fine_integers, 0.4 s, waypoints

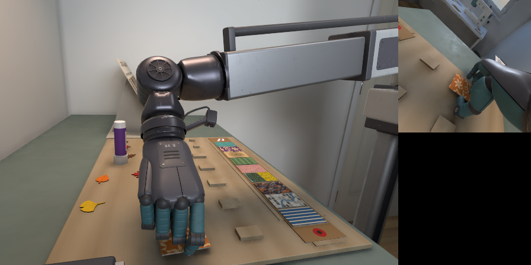R 793 110 877, -1 2 -100, 7 100 2, 28, tips 16 15 107, 16 80 107, 7 36 87, -8 32 78, -18 32 70. Base. Camera 880 365 1100, -37 -89 -26, -93 36 5
79263,11048,87720,-1032,-31318,-321,2775,1554,1522,10711,1582,8003,10704,652,3592,8669,-844,3166,7807,-1800,3227,6999,0,0,0

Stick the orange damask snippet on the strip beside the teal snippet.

79298,10933,87207,-895,-31324,-310,1684,1729,2319,10473,1757,7149,10559,654,3605,8635,-846,3159,7738,-1757,3270,7024,0,9,0
